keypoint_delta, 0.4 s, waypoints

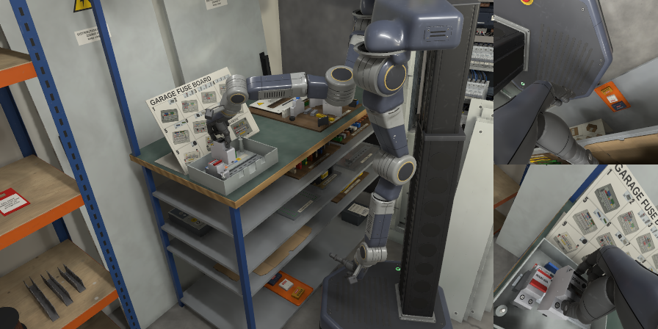R -150 615 1234, 7 100 6, -73 0 69, 25, tips 15 19 124, 15 73 125, 6 45 63, -10 43 56, -22 42 51. L 232 1104 1115, -59 38 72, -50 -87 5, 96, tips 15 12 123, 21 -106 124, 4 -106 125, -13 -107 122, -28 -104 102. Base. Camera 1616, -5 50 87, 99 10 0

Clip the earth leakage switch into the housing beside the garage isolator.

R500551500488500510510500489t501516497i502485497m500500501r500499500l500500500 L500500500 B500500500
